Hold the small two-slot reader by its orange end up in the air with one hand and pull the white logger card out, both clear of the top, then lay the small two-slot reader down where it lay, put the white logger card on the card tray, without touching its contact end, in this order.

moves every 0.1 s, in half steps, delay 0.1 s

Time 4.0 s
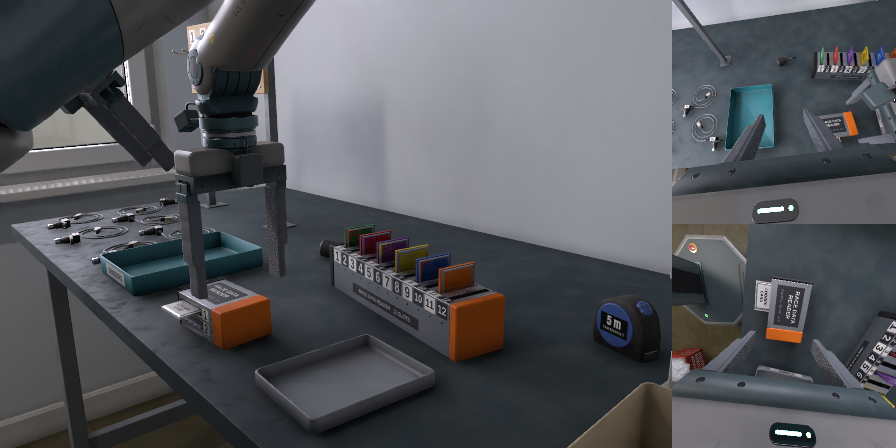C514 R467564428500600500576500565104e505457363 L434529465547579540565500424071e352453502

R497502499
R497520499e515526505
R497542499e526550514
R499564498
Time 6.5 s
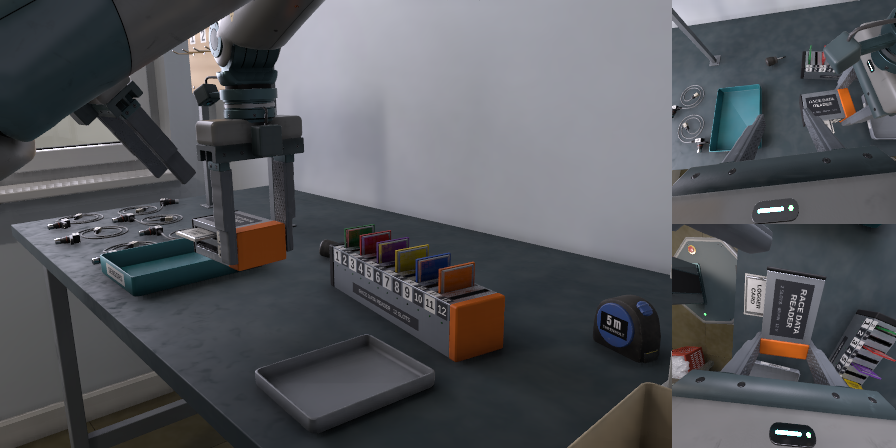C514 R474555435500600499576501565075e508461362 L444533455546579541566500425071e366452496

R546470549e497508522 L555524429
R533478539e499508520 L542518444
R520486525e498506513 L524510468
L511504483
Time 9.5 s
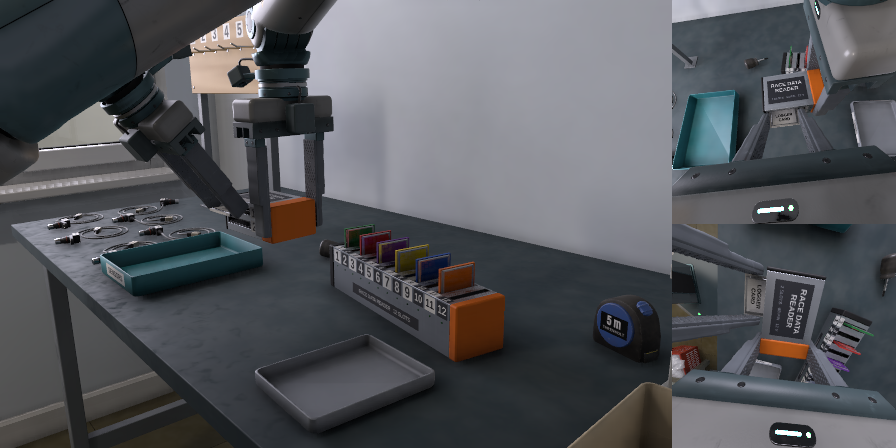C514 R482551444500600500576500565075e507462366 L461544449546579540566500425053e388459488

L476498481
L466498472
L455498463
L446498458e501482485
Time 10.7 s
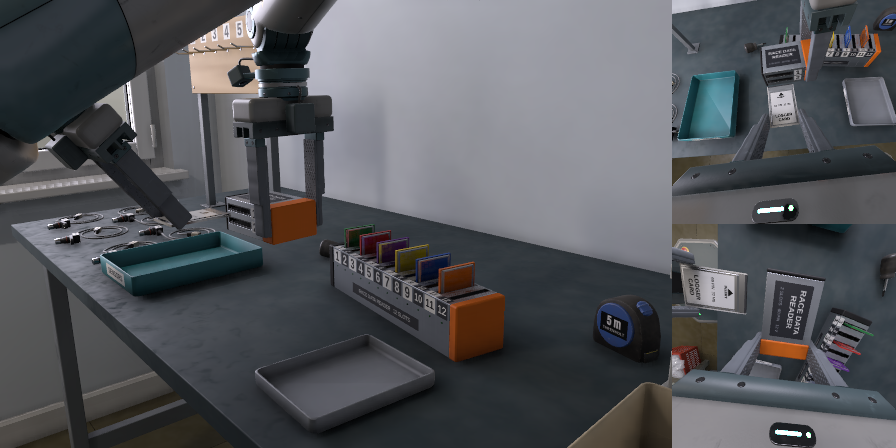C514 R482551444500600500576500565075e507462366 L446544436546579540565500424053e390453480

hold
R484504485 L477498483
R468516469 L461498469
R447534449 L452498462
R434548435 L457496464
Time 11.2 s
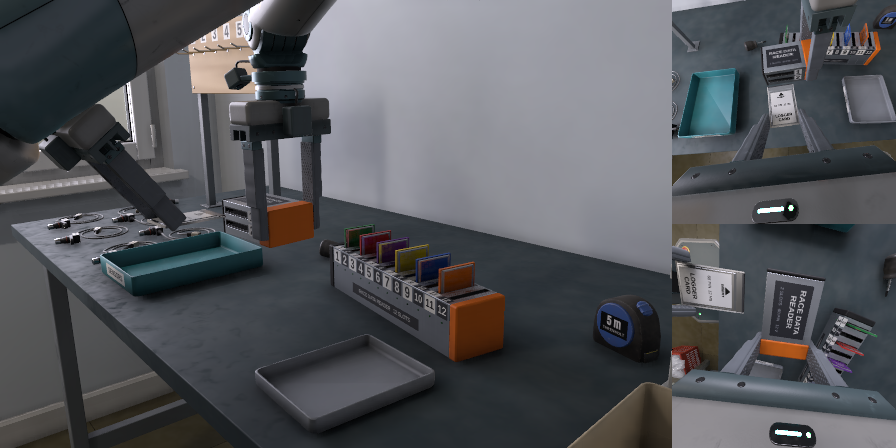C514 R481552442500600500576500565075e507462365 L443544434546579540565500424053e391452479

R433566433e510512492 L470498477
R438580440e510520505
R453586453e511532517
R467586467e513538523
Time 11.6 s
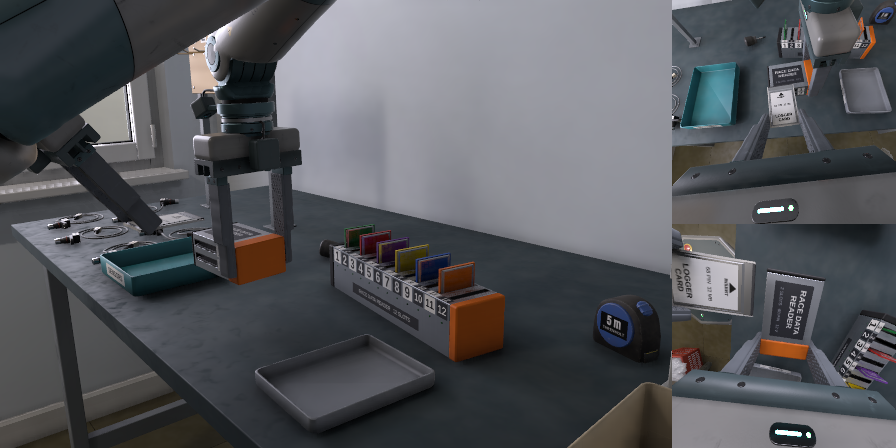C514 R471562432501600500576499565075e508463363 L438543429547579540565500424053e393450475

R481576482e513540523
R488562490e510536522
R492546496e509530518
R495534498500500500530e505522515
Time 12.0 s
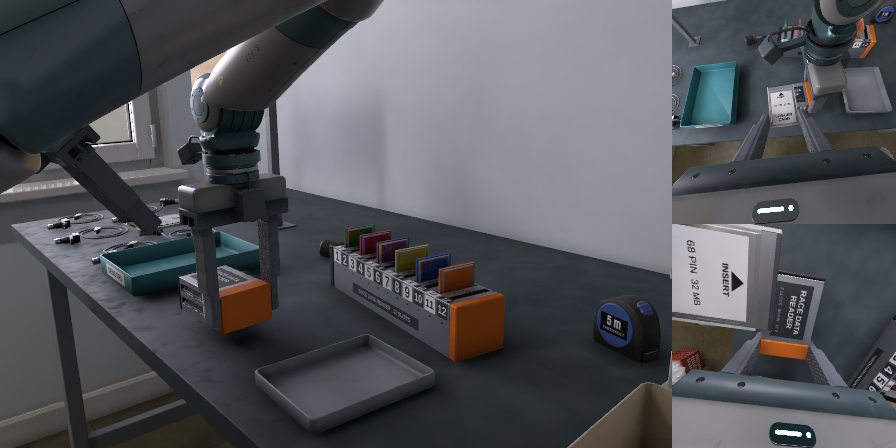C514 R467576428500600500576500565075e510468367 L438544429546579540565500424053e393450475

hold
R497508499
hold
hold
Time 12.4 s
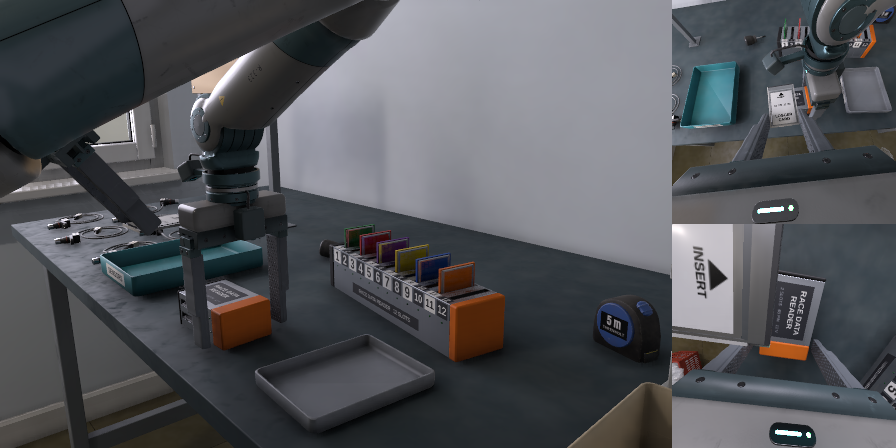C514 R467581428500600500576500565105e510471369 L438544429546579540565500424053e393450475

hold
hold
R498472501
R498444501
R498410501
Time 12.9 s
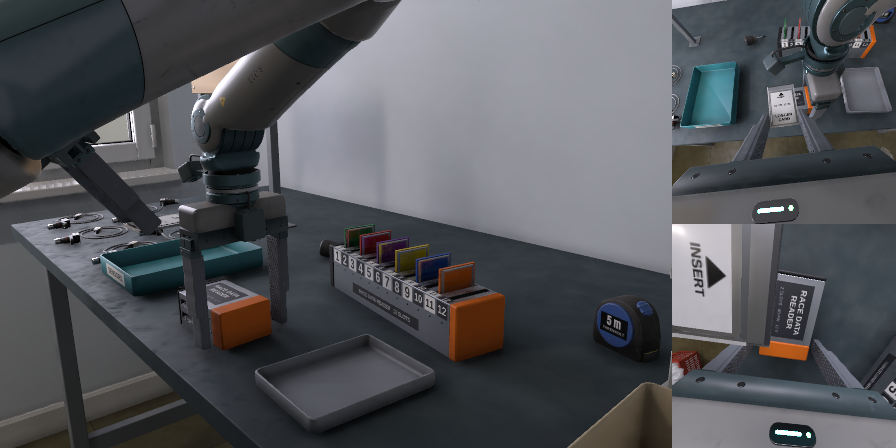C514 R467580428500600500576500565105e510471368 L438544429546579540565500424053e393450475

R496388499e483444459
R496372499e479438454
R496370499e478440457
R497404499e485460469 Le504516511
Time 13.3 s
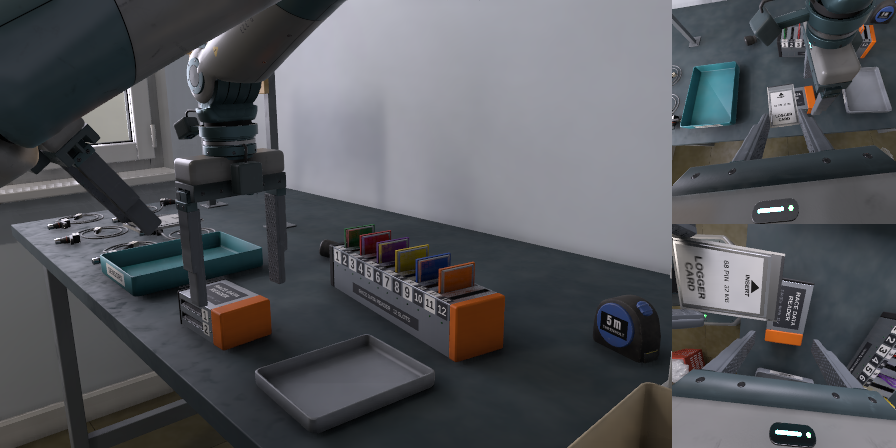C514 R467564428500600500576500565105e508462362 L438544429546579540565500424053e393450475

Re492480484 Le512532521
Le518548527
R499488503 L502500499e522552526
R505456509 L521500486500504500500e528546511
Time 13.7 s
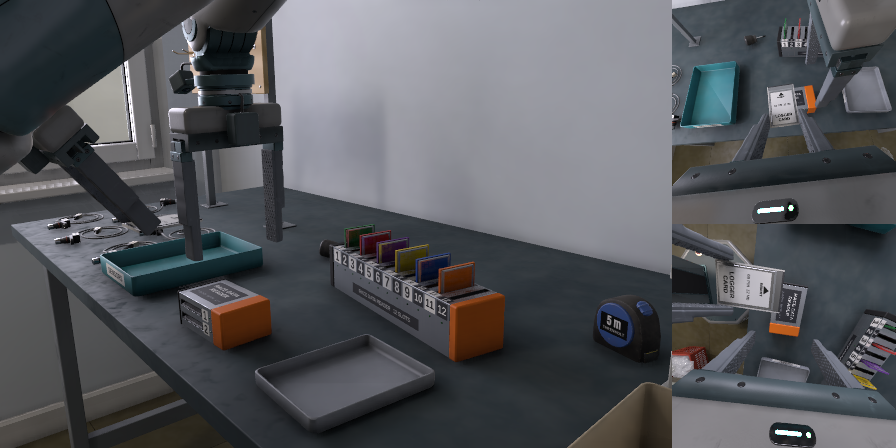C514 R467552427500600500576500565105e506457358 L438544429546579540565500424053e394454477

R517418517 L544502469502506499500
R532402529 L573504448501510497500
R546410539 L596506435501512497500
R552436543e493494511 L611508426499516498500
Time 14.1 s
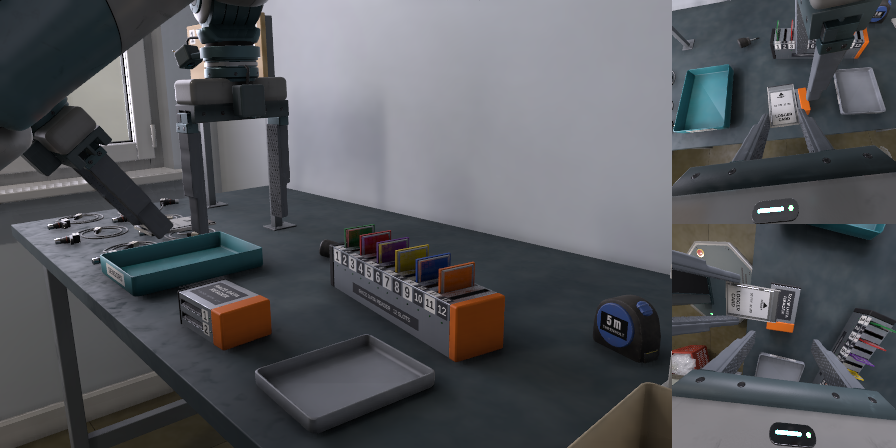C514 R470542430500600500576500565105e505454356 L444544425547579539563501423053e400460476

R547458542e495498517 L619508423499516498500
R532476529 L621508422499518498500
L620508420501518496500
R504494505 L620512420501518496500
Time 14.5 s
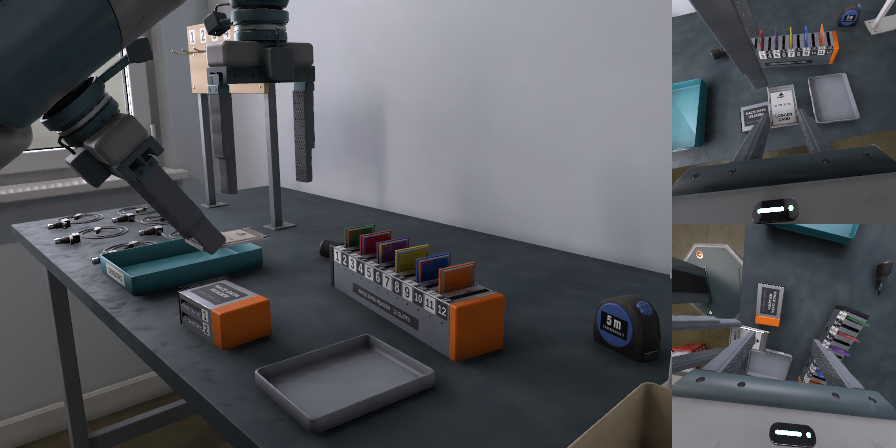C514 R477534437499600499576501565105e504453357 L463546413550579535557501418053e410465467

L618520421501518496500
L613538425499518496500
L603554433499516496500
L581572447499516498500e547586466
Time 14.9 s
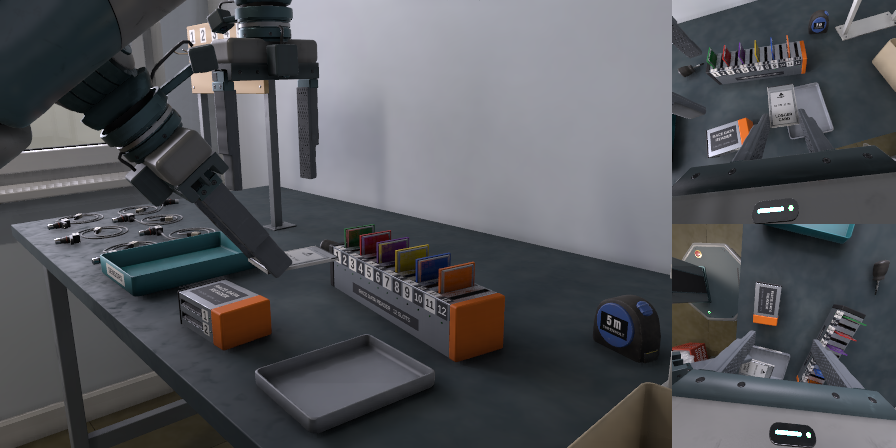C514 R478533437500600500576500565105e503453358 L483550401554579531549501413053e419471456

L556582461499514498500e545616488
L530580478499510498500e534620507
L513568489e522594509
L502544495e511556507
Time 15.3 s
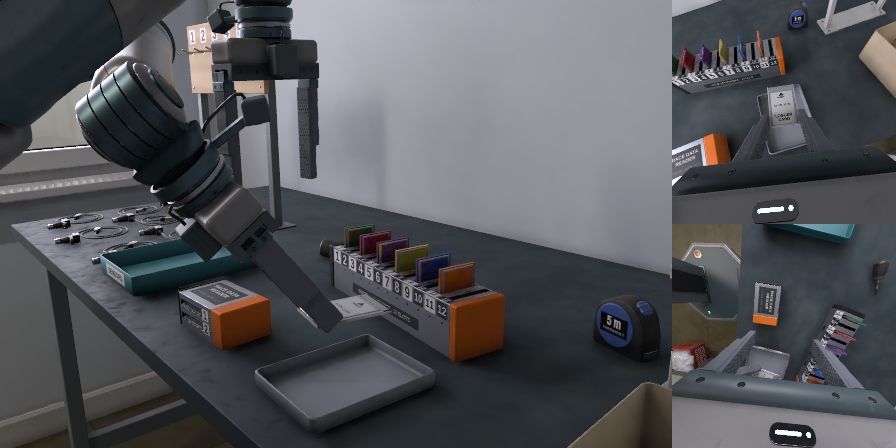C514 R478533437500600500576500565105e503453358 L495562393556579526542501409053e427487452

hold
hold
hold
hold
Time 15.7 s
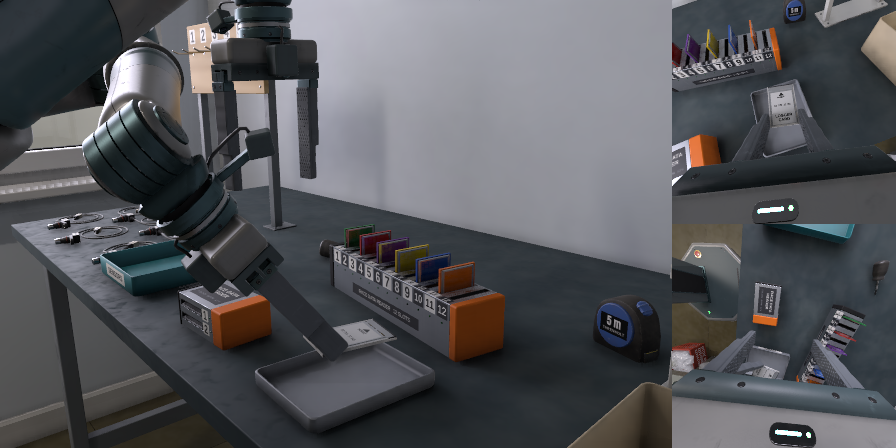C514 R478533437500600500576500565105e503453358 L495568393557578526541500409053e428493452

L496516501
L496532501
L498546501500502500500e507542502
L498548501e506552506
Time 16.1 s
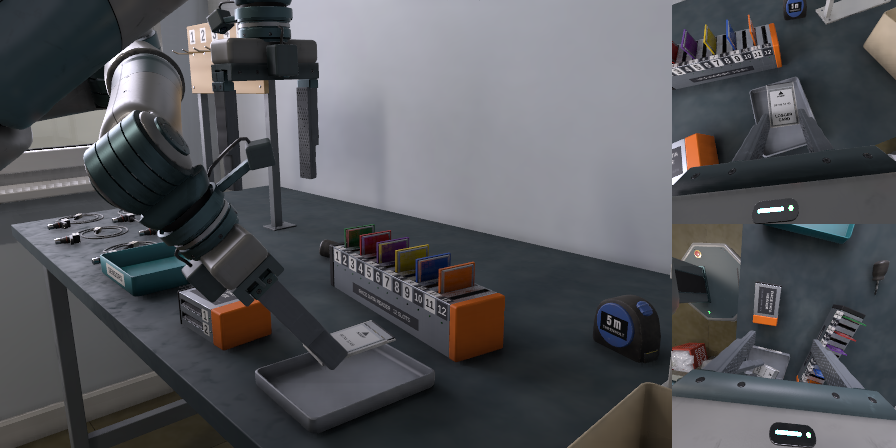C514 R478533437500600500576500565105e503453358 L495571393557578526541500409053e428495452

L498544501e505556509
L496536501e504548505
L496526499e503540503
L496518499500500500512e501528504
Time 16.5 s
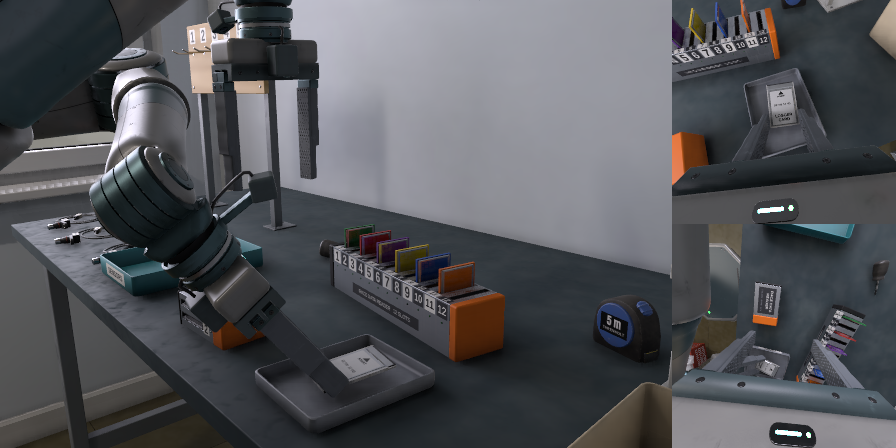C514 R478533437500600500576500565105e503453358 L495578393557578525540500409053e429503453

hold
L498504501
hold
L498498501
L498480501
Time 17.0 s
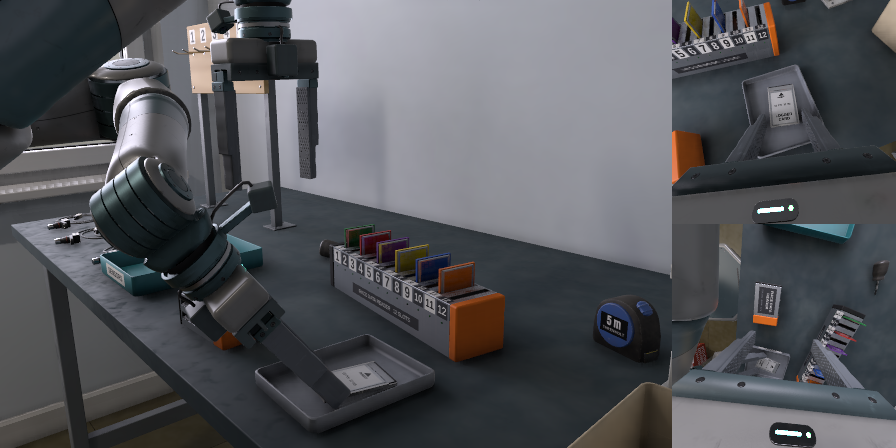C514 R478533437500600500576500565105e503453358 L495580393557578525540500409065e430506453

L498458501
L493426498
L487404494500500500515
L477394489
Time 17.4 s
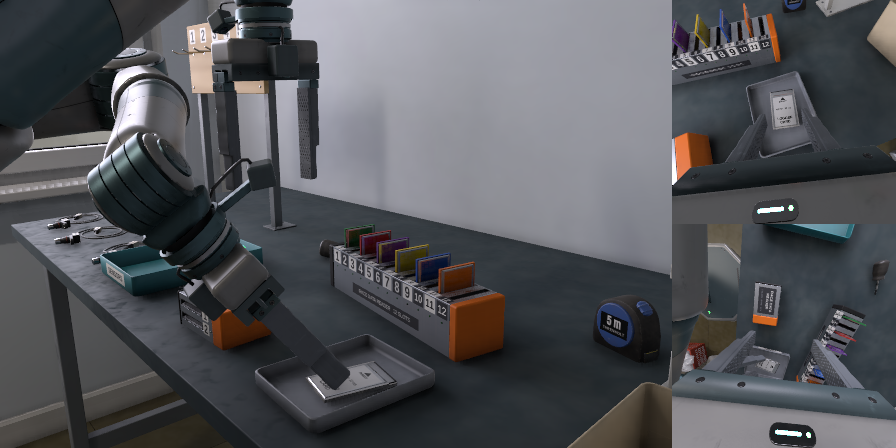C514 R478533437500600500576500565105e503453358 L495573393557579525540500409065e429502454

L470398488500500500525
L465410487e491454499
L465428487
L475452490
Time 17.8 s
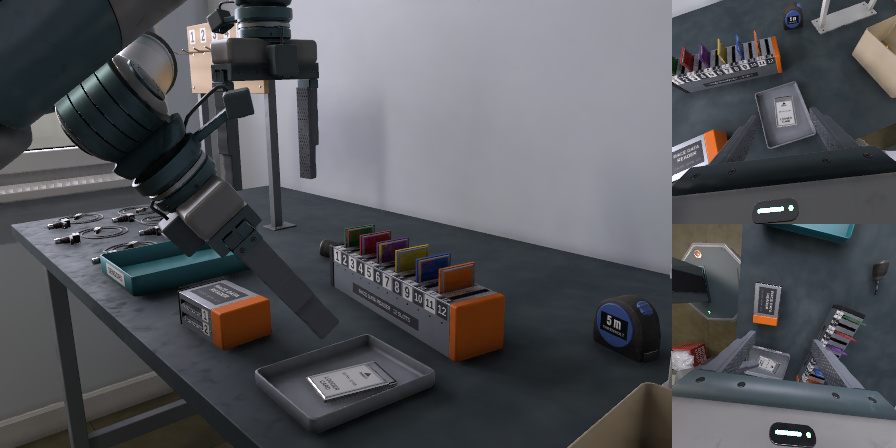C514 R478533437500600500576500565105e503453358 L490557391557579525540500408095e427492454

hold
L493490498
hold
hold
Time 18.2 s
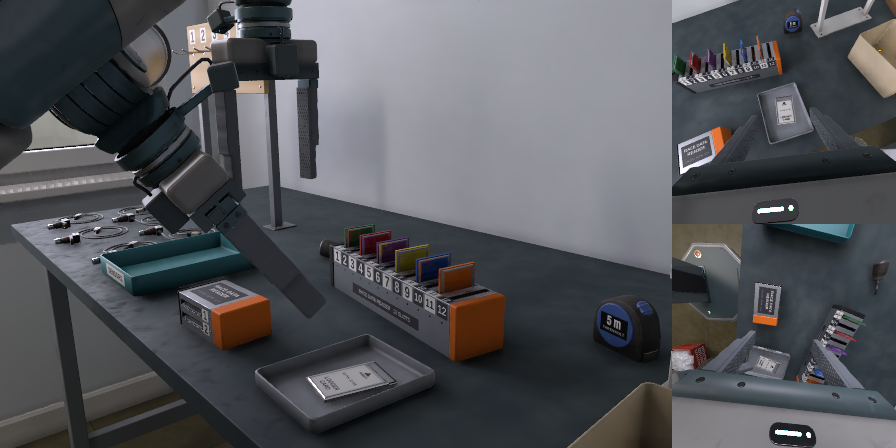C514 R478533437500600500576500565105e503453358 L488553390557579525540500408095e427489454

hold
hold
hold
hold
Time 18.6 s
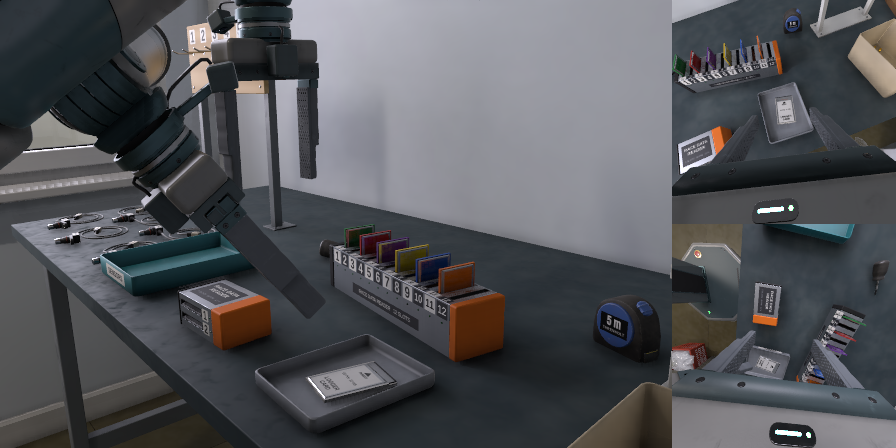C514 R478533437500600500576500565105e503453358 L488553390557579525540500409095e427489454

hold
hold
hold
hold
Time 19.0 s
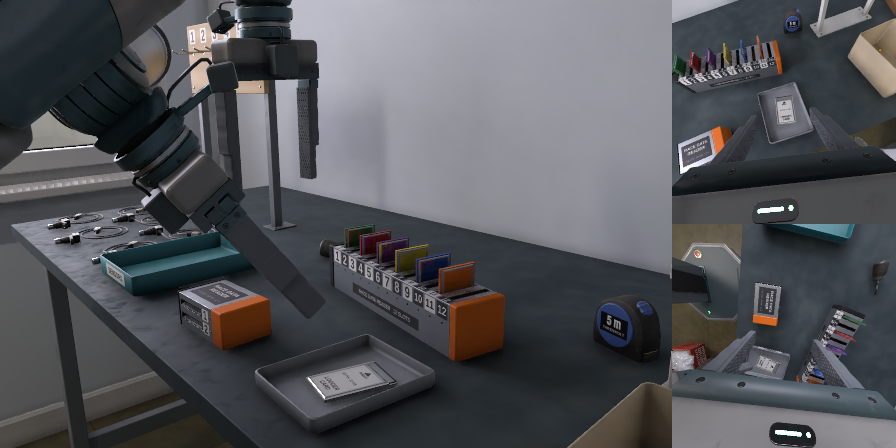C514 R478533437500600500576500565105e503453358 L488553390557579525540500409095e427489454

done
